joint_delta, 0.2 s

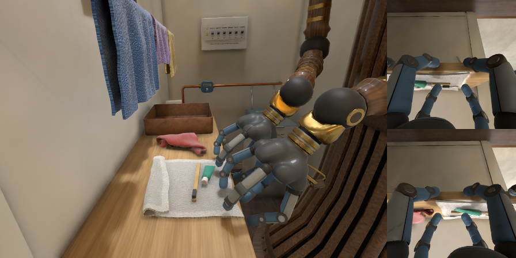R joints -35 -9 -21 89 -40 -62 24, 444 92 876, 64 0 -77, 54 71 45, 79, tips 0 -49 179, 49 0 179, 0 49 179, -49 0 179. L joints 9 -32 -1 106 8 -35 -58, 443 263 875, 64 0 -77, -55 71 -45, 79, tips 0 49 179, 49 0 179, 0 -49 179, -49 0 179. Torso joints 668. Base. Camera 534 632 1202, 3 -93 -36, -100 -2 -3

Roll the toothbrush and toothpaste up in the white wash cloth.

R499503498480490512517501t500500500i501500499m500500500r500500500 L498504501484501512499501t500500500i500500500m500500500r500500500 B500500500
